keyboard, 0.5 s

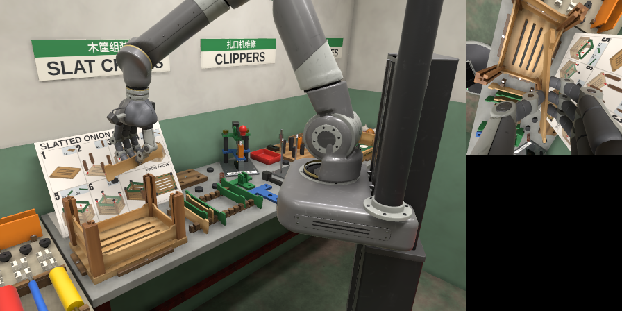R -282 329 895, -13 99 8, -87 -15 48, 2, tips 0 -10 175, 30 15 177, 0 15 177, -30 15 177. Base. Camera 570, 0 34 94, 100 0 0

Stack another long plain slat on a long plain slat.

> a63 f32 s33 e18 x2
